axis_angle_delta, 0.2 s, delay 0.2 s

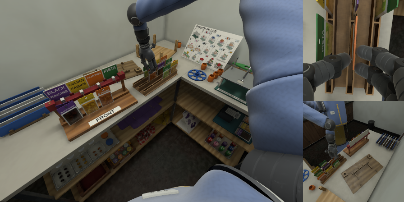R 859 -259 136, 8 -18 -98, -90 -45 1, 7, tips 0 -16 176, 15 14 178, -15 13 178. Base. Camera 133 -30 635, 64 -21 -74, -32 -95 0

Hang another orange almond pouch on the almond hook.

position: 0.0 0.0 0.0; gripper: 0.0; thumb: 0.0 0.4 0.0; index: 0.0 -0.6 0.0; middle: 0.0 -0.4 0.0
base: 0.0 0.0 0.0
